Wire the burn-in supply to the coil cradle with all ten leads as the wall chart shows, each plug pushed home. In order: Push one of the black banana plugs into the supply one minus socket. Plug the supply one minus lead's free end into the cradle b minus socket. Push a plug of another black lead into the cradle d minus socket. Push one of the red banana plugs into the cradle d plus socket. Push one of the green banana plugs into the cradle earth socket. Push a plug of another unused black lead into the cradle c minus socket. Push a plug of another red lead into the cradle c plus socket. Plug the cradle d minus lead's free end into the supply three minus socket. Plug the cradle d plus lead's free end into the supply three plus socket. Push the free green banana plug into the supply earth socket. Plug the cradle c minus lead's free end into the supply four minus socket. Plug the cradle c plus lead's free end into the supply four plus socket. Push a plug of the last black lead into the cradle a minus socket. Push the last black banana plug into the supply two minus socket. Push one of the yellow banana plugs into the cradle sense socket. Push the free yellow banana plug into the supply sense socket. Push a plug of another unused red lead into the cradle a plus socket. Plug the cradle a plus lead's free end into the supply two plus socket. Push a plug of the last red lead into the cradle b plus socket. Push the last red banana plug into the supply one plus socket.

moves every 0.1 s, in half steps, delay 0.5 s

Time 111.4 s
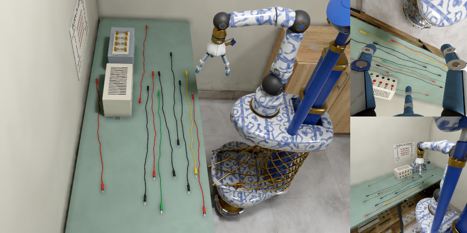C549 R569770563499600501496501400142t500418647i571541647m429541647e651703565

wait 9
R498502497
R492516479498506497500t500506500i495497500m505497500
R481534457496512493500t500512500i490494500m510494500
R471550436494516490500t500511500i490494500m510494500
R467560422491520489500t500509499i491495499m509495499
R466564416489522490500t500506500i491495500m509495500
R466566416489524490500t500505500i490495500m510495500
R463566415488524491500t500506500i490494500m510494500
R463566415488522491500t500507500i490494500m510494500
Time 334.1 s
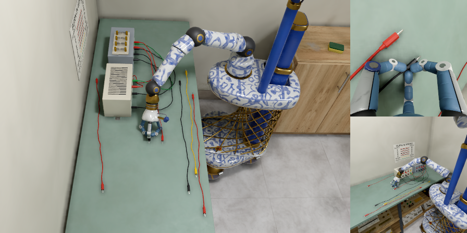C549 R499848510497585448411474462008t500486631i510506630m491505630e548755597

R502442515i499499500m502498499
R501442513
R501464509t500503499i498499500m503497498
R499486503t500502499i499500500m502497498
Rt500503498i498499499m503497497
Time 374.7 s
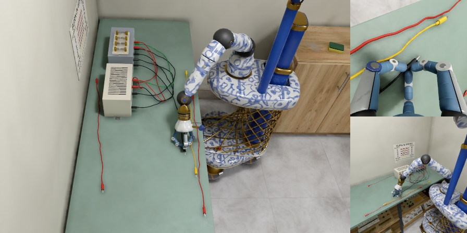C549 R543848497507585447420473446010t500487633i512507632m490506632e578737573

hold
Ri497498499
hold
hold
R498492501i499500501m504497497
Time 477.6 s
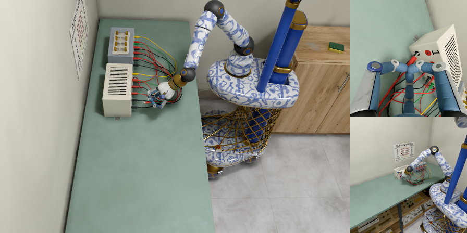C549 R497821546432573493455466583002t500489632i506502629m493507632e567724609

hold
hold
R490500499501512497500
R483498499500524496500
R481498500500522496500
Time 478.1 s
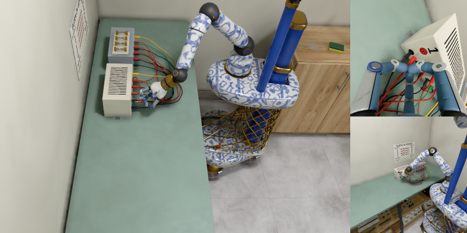C549 R488825551431572495458465584003t500489632i506503630m493507632e562728609

R484498500501514497500
R484498500
R486500499
R491500501
hold
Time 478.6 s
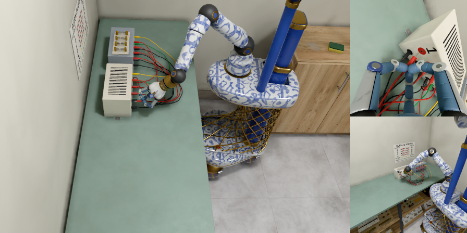C549 R486825551432573501465466587003t500489632i506503630m492506633e561730608

Ri499500500m504497497
hold
R498498501500500504500t500503499
R498500501499494514500t500505497i496498497m508495494e502498499
R498502501501488525500t500508495i492496494m512493491
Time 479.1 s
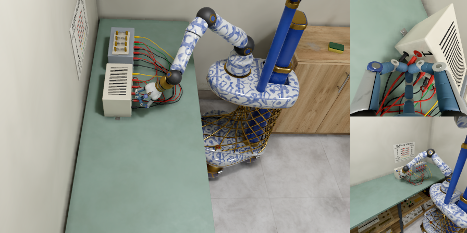C549 R483825551433574505470466589003t500489632i506503630m492506633e559733606

R499502503502484531500t500507496i494497496m509493493
R498502501501484532500t500508495i493496495m511492491
R494502501498488524500t500510493i491495493m513491489
R489500502499490517500t500511492i490494491m515490487
R484500500t500512491i488494490m517489485
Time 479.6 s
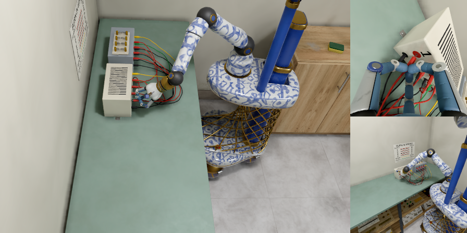C549 R482825551428569503470464588002t500489632i505503630m492506633e559733606

R483500499t500514490i486493488m518488483
R478500499i486492487m519488482
R477500500
R479500501
R485498502
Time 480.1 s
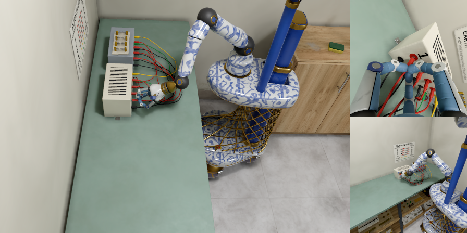C549 R481825551415552494468457584001t500490632i505502630m492506633e560732605

R485498502
hold
R487498501i487493488m519488483
R498498504t500509493i492496493m514492488
R508498505t500499498i503502500m502498496
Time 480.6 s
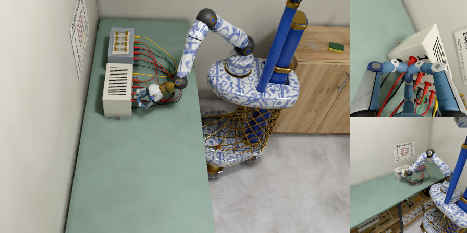C549 R479825551415552494467457584001t500490632i504502629m491506633e559734604

R509498504t500492500i511507503m493503499
Rt500491501i512508503m491504500
Rt500492501i509506503m491505502
Rt500497500
hold
Rt500501500
R503498501
R514484501500500493500
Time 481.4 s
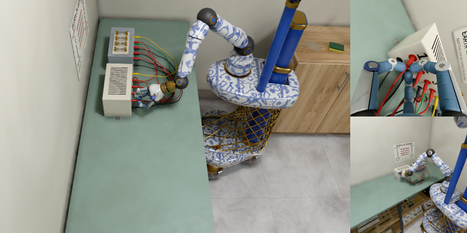C549 R480825551414551494468457585015t500483632i512507631m487507631e559733605

R529468501501500486500
R549452503501500478500m501500500
R563444504501500474500t500497500i503502500m498501500
R575440504501500478500t500491500i508504500m493504500
R582444504502500485500t500487502i512507502m489506502
R586446504503500489500t500486506i513508507m487508507
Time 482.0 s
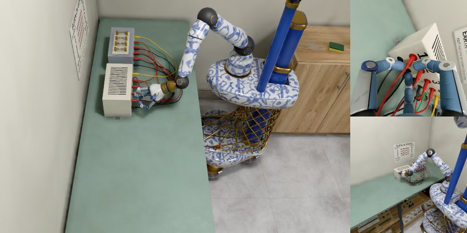C549 R482824551416553494467458584023t500481633i516510633m483510633e561731605

R587446506502502492500t500490506
R587446508500502493500m495503504
R584448508500502493500i502501501
R570458504t500498501i501500500
R552470501501500495500t500499500
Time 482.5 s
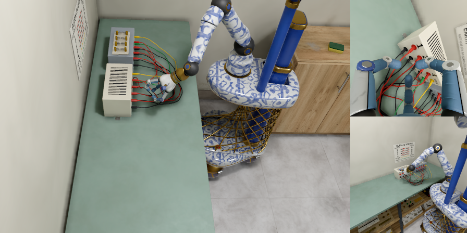C549 R502809552426568494460463584043t500470634i525515634m475514634e580714612

R527484502t500500499
R508494502t500501500
hold
hold
hold
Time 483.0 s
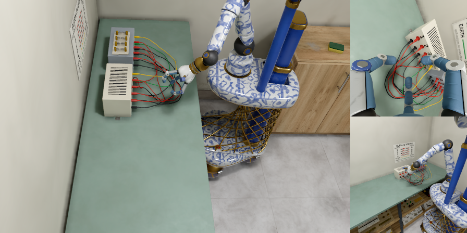C549 R521797554429571495459465584059t500462639i532519639m468519639e597707617

hold
hold
hold
hold
hold
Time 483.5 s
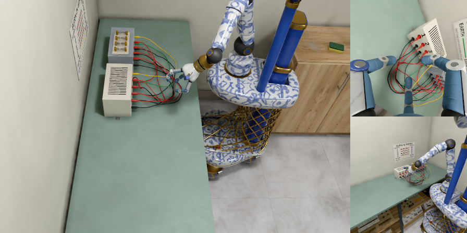C549 R525795554431572495458465584059t500463640i532519639m468519639e600706618

hold
hold
hold
hold
hold
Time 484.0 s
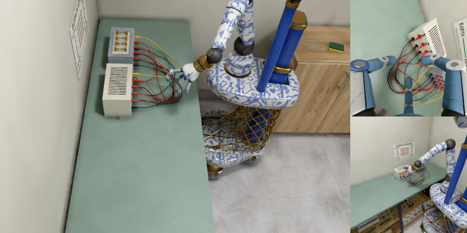C549 R525795554431572495458465584059t500463640i532519639m468519639e600706618

hold
hold
hold
hold
hold
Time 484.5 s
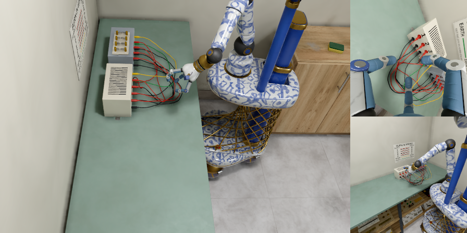C549 R525795554431572495458465584059t500463640i532519639m468519639e600706618

done
